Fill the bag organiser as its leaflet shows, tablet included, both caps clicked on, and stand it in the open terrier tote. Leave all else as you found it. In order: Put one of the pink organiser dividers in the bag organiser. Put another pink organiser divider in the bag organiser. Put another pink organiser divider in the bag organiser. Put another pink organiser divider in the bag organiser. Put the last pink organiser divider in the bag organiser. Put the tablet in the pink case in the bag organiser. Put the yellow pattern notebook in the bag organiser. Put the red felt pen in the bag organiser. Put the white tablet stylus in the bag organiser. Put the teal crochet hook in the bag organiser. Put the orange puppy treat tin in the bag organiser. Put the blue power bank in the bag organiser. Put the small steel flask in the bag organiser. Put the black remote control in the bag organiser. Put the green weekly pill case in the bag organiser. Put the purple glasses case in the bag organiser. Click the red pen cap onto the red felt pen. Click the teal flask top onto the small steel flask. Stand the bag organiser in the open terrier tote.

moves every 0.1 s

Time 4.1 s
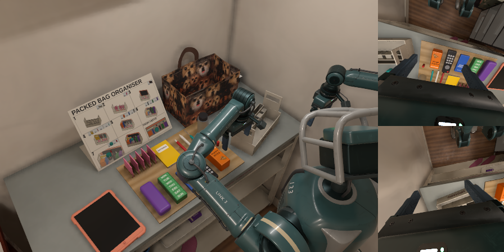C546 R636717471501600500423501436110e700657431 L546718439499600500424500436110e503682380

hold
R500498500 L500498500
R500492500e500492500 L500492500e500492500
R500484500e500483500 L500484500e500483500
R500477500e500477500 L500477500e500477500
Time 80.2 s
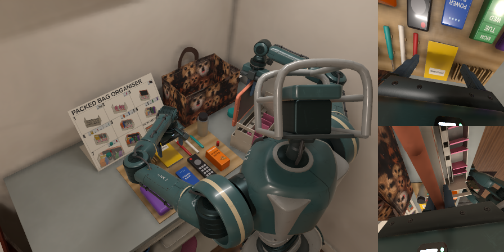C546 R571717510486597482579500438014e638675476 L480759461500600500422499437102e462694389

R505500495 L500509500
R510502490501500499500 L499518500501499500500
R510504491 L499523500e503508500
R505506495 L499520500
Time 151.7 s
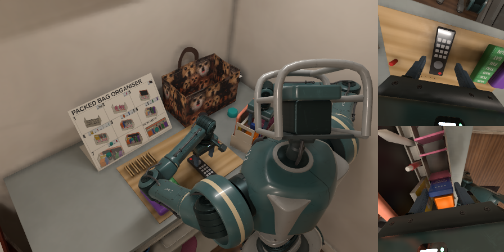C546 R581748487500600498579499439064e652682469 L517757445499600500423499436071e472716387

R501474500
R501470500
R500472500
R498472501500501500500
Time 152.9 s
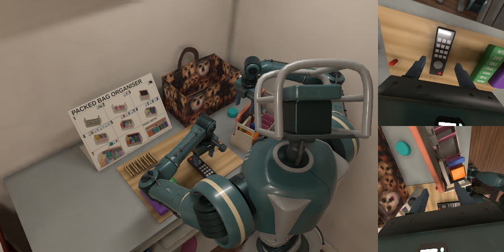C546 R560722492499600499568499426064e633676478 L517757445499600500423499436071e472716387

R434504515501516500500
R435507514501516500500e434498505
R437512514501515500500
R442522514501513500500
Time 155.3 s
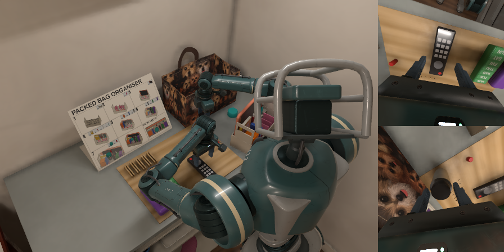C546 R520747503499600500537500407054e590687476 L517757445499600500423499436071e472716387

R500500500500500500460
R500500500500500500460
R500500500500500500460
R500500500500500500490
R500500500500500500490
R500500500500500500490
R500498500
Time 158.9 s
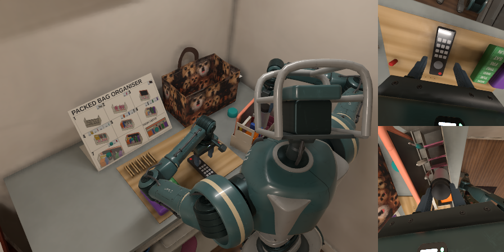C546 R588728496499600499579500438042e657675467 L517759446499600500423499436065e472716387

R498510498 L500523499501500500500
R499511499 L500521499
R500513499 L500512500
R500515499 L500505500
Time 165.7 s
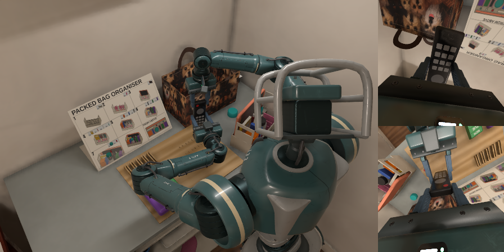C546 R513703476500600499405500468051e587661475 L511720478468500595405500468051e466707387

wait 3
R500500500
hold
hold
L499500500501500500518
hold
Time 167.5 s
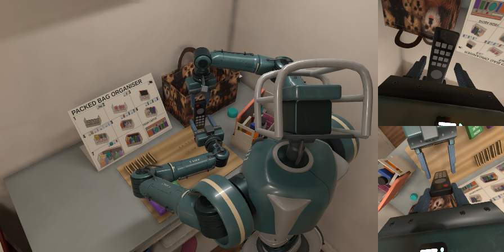C546 R514703476500600499405500468051e587661475 L512721471467503594405500467069e465709384

R507497502500495500500 L489517466482496490500e486500483
R520493507500485500500 L481525466475494486500e483498479
R536487514500474500500 L477530465471494484500e482496476
R549482519500463500500 L476530463469494483500e481494474
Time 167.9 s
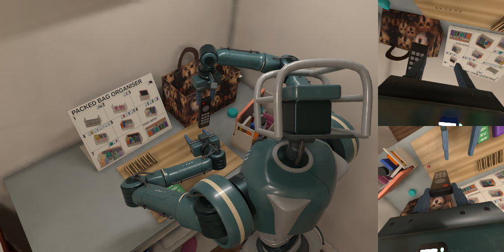C546 R521700479499600500414499449051e594661477 L506731457465539585409505460069e458709376

R557479521500457499500 L476530461469493483500e482492475
R560479522500455499500e553493503 L477529461469493483500
R560482522500455499500e555490498 L477528461469493483500
R560486522500455499500e554495495 L478527460468493482500
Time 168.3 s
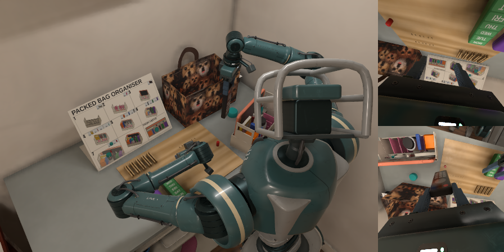C546 R546692488499600500461500408051e617658479 L496743440473579555415507448069e451705365

R560490522501455499500e552499492 L478526459468493482500
R560495522501454499500e551501489 L479525459469493483500
R560500522500454499500e547507488 L481521463472494485500
R559503522500455499500e543513487 L485516470477495487500
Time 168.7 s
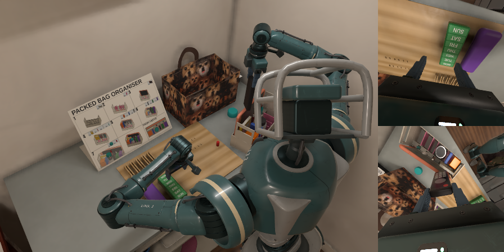C546 R571690497499600500525501403051e638659475 L487753424491599514421502438069e447702356

R553508520500459499500e538514486 L491510480485497491500
R543513516500467500500e530511487 L496505491493498496500
R531517511500476500500
R522520508500483500500
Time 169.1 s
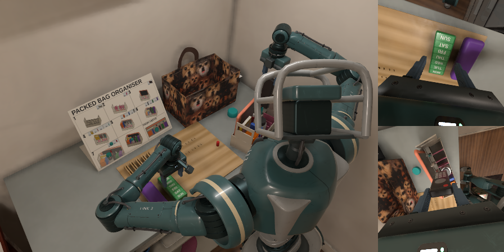C546 R589695503499600500567501426051e652664469 L485756419499600501423500436069e446702354

R516531506500487499500
R513546505500489500500
R509552504500493500500
R505544502500497500500
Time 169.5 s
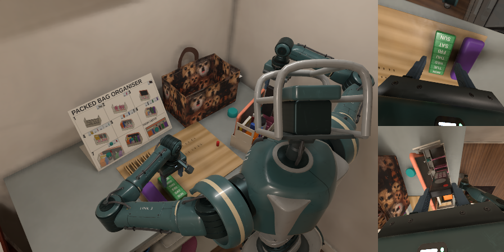C546 R595712506499600500578500437051e657670466 L485756419499600501423499436069e446702354

R501528500
R499512499
hold
hold
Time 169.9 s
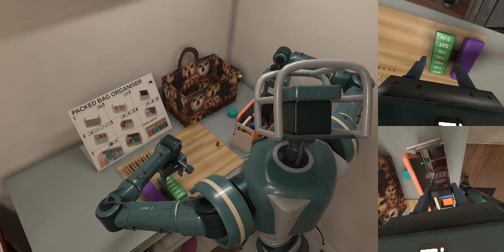C546 R595720506499600500578500438051e658672466 L485756419499600501423499436069e446702354

hold
R498503499499500504500 L500509500
R497507497497500508500 L500519500
R498511497 L500523500500501499500
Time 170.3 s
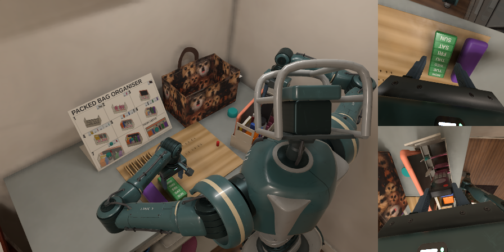C546 R595721505492600497578504438051e659673465 L485761419499600500423499436069e447704354

R499513499 L500520500
R499516499 L499512500
R500522500
R501523500
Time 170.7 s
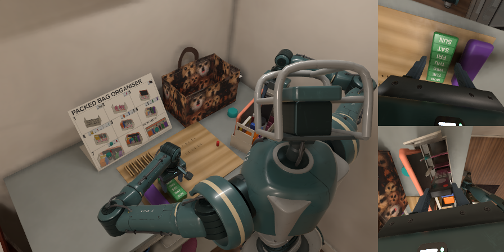C546 R594722505492600498578505438052e660673465 L484765418500600501423500436069e448706353

R502523499499500501500
hold
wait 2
L500500502
L500500503
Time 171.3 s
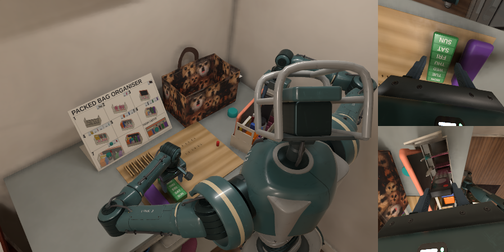C546 R594722505491600498578506438051e660674464 L484765418500600501423500436069e448706353

L501500504
L501500504
hold
hold
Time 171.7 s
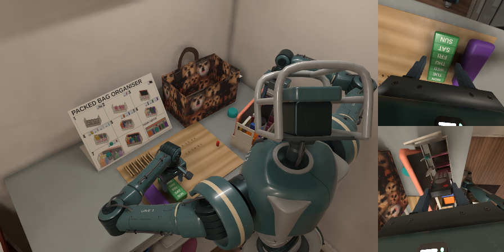C546 R594722505491600498578506438051e660674464 L484765419500600501423500436069e448706354

R501506499
R501493500
R500490499
R499491499
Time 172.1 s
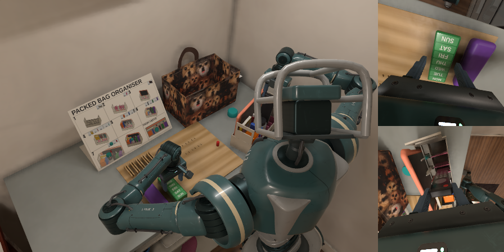C546 R594720505491600497578505438052e660673464 L485765419500600501423500436069e448706354

hold
hold
hold
hold
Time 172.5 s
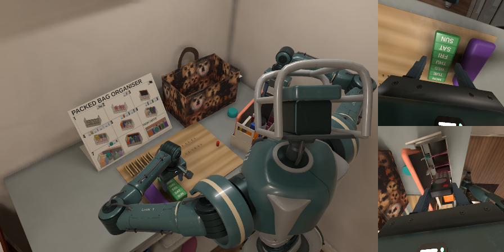C546 R594720505492600497578505438052e660673464 L484765419500600501423500436069e448706354

R501504500502500497500
R502508500504500494500e496496502
R502511500503500495500
R501512500
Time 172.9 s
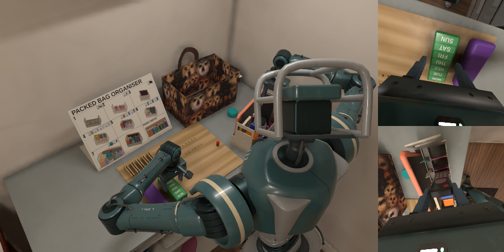C546 R595723505497600501578503438052e659672465 L484765419500600501423500436069e448706354

R501516499
R500516500
R500510500
R500504500
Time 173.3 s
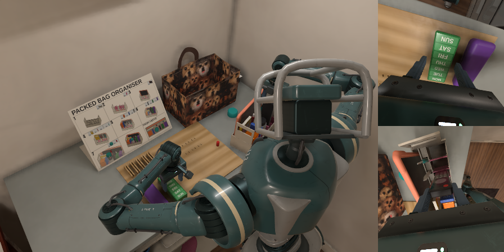C546 R595728505497600501578502438052e659674465 L484765419500600501423500436069e448706354

hold
hold
R500507500 L500510500
R500516500 L500519499
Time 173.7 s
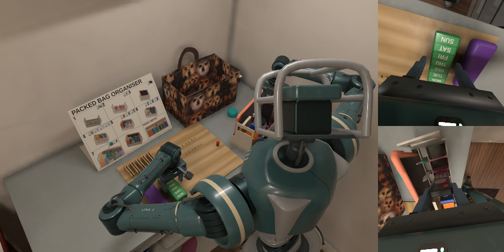C546 R595730505497600501578502438052e659674465 L485767419500600500423500436069e448707354

R500522500 L500524498
R499523500500499500500 L499521499
R499520500 L500513499
R500517500
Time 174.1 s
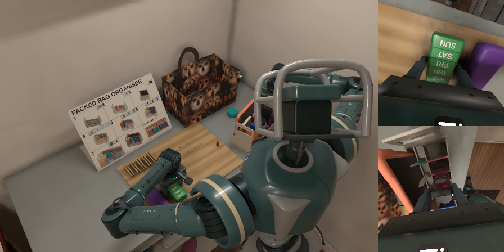C546 R594739505498600501579502438052e659676465 L484774419500600500423500436069e450710353

R500510500
hold
L500501501499500500500
hold
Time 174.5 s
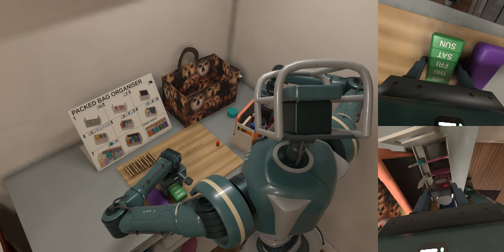C546 R595740505498600501579503438052e658676465 L484774419500600500423500436069e450710353

L500500501
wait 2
L500500499
hold
L500500499
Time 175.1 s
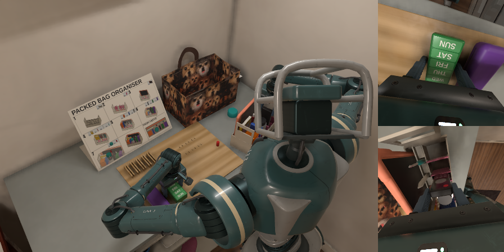C546 R595740505498600501579503438052e658676465 L484774418500600500423499436069e450710353

hold
hold
R500500500
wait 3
R500501500500500500510 L500500500500500500460
R500501500500500500506 L500500500500500500460
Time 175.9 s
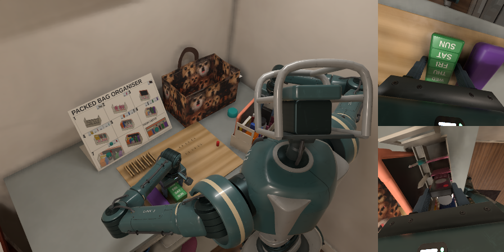C546 R595740505498600501579502438056e659676465 L484774418500600500423499436063e450710353

R500502500 L500500500500500500460
L500500500500500500490
L500500500500500500490
L500500500500500500490
L500499500
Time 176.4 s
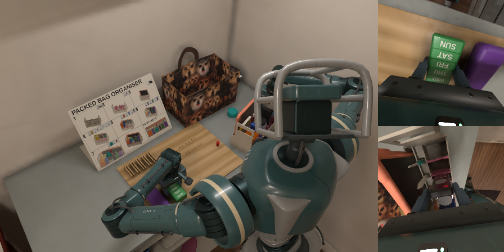C546 R595741505498600501579502438058e658676465 L484774418500600500423499436055e450710353

R500490500 L500490501501500501500
R500476499500501500500 L501478504503500502500
R496469498500504500500 L505470514509502505500
R491472496500507500500 L510469526516504509500
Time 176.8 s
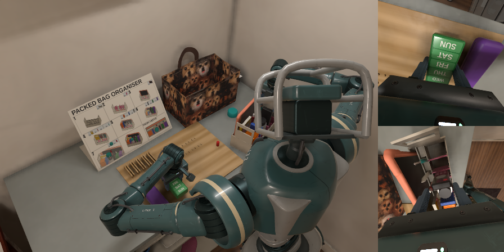C546 R593731504498600501576503436058e659675465 L486765422494599509422501438055e449708354

R485477495500511499500 L514469538523505512500
R481482493500515500500 L516468544527505515500
R468480489499523500500 L517467547529506516500
R456476484499532500500 L518466547530506516500e510502525
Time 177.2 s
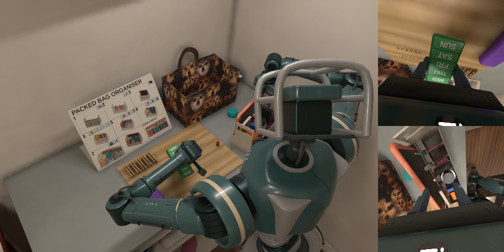C546 R583723501498600501556502417058e653673469 L493751441477586546416506446055e451708362

R446473481499539500500e459486521 L519464547531506516500e511502525
R443473480499542500500 L519463547531507516500
R443473480500543500500 L520463546530507516500
R444473480500543500500 L520463545530506517500e515504525
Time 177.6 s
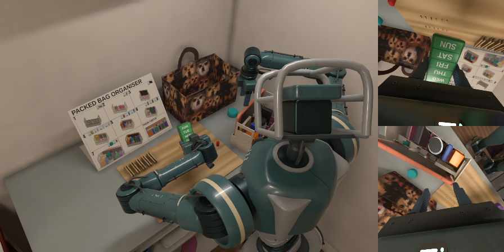C546 R559711493500600501500501400058e635667477 L501736460466551579410507457055e457710372

R443473480499544501500 L520462544530506517500e517502526
R443473480499544501500e446479504 L520461543530506516500e518501525
R443475479499543501500e445479499 L519466536526506514500e516501521
R444477479500543501500e444481495 L515474527520505512500e513500517
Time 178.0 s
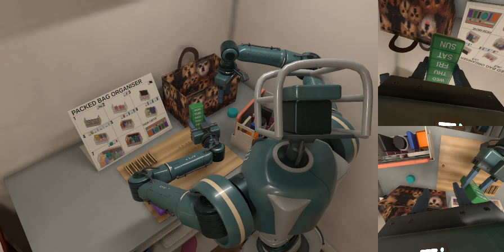C546 R536700484500600500441500419058e612659479 L509721476467509594406502467055e464710383

R444481480500542501500e445485491 L508485516512503507500
R445483481500541501500e446484486 L503494507
R454488483499535501500
R466493487499526501500
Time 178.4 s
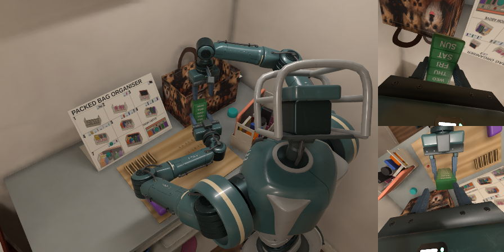C546 R515694477500600500408500460058e589653474 L511719479469501595405501469055e466710385

R482497494500515501500
R493499498
hold
hold
hold
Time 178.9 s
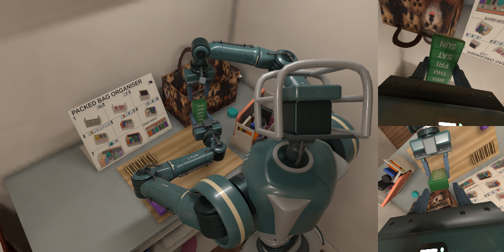C546 R512693476500600500405499469058e585653472 L511719479469501595405500469055e466710385

hold
L499500500
hold
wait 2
R503511502499500500513
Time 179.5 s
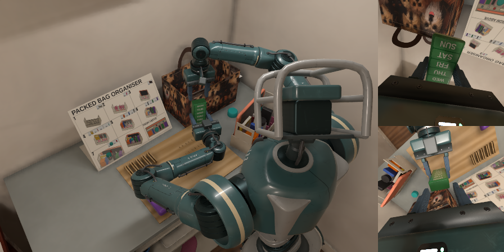C546 R512693476499600500405499468058e585653472 L510719479469501595405500469055e466710385

R505521503497500501500
R504526502
R501522501
R500514499
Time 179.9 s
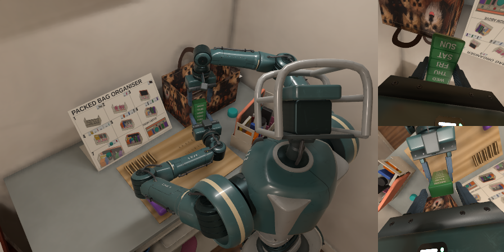C546 R513702477499600497405498468071e587658475 L511719479469501595405500469055e466710385

hold
hold
R500500500
R500500500500500500460
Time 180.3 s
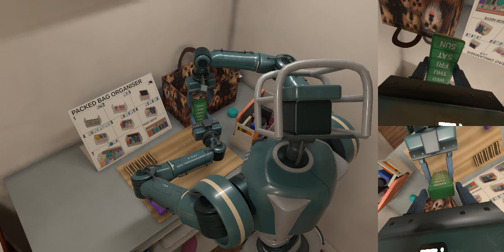C546 R513704477499600497405498469069e587659475 L511719479469501595405500469055e466710385

R500500500500499500460
R500500500500499500460
R500500500500500500460
R500500500500500500490
R500500500500500500490
R500500500500500500490
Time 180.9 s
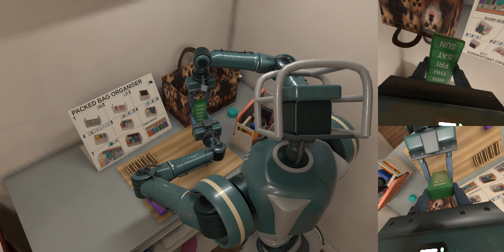C546 R513704477498600497405498468056e587659475 L511719479469501595405500469055e466710385

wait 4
L500500500501500500516
hold
hold
hold
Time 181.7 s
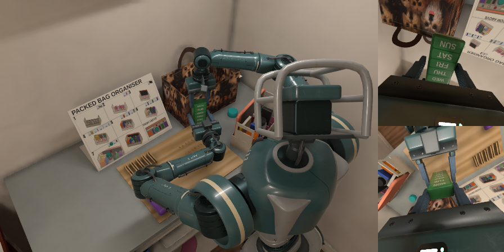C546 R513704477498600497405498468056e587659475 L511719479469500595405500469071e466710385

hold
hold
L502500492
L506500479499500500500
L504503469496499498500
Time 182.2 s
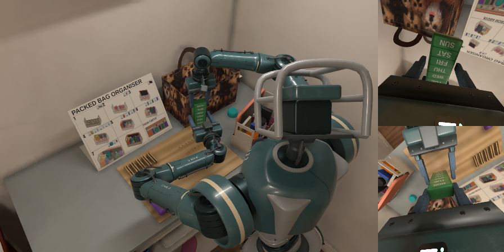C546 R513704477498600497405498468056e587659475 L512719475469500595405500469071e465711383

L498508464492498496500e490503484
R507498503500496500500 L485516461485496492500e483499478
R518495508500487500500 L472524458476494487500e477495470
R533491514501477500500 L464529455470493484500e473491463
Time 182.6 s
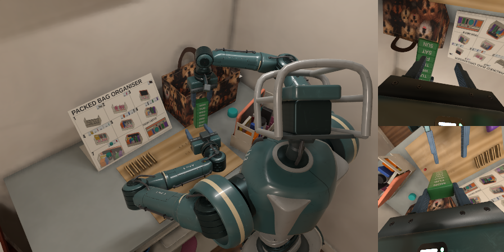C546 R516703478499600497408497461056e591659476 L506725459466524591407504464071e459711374

R547487520501467500500 L461531452468493483500e472486458
R556485523501461500500 L461532449467493482500e473482456
R559485525500459500500 L462532448467493482500e476479455
R560487525501458499500 L462530448467493482500e480477456
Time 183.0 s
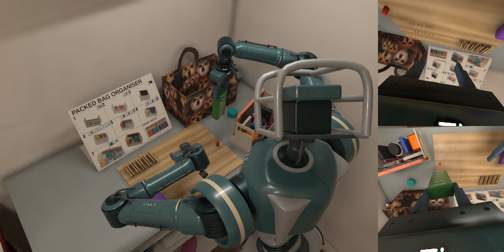C546 R538698487499600498440497420056e611659479 L490738438470569566413507452071e448704356

R560489526501458499500 L463529447467493482500e485477458
R560493525501458499500 L464527447467493482500
R560496526500458500500 L464525447467493482500
R560499525500458500500e546507489 L468521453471493484500
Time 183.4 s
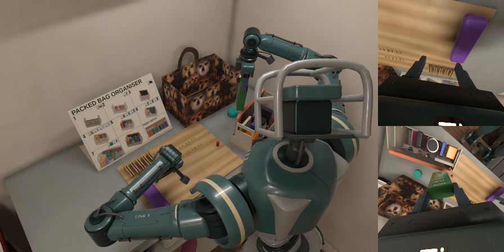C546 R563694497499600499497499400056e631662477 L475749417487596524419503441071e443696340

R560500526501457499500 L475516463477494487500
R558501524501459500500 L485510476485497492500
R554505523501462500500 L493505489
R544509519501468500500 L498502497498499499500
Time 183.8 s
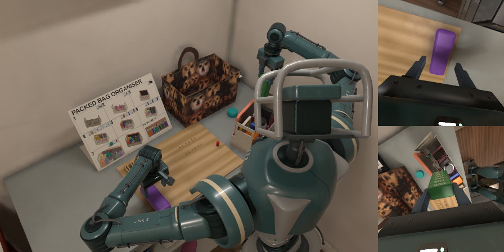C546 R587695507499600499552500415056e648665471 L468754406499600501423500437071e442694335

R530510513501478499500 L500500500
R520512509501485499500
R518515508500486500500
R517519507500488500500
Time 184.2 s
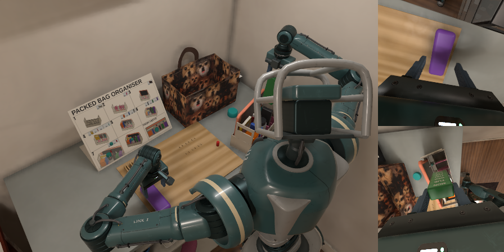C546 R598700511499600500573500432056e654668468 L468754405499600500423500436071e442694335

R511520504500492500500
R505528502500496500500
R502540501500498500500
R502545500
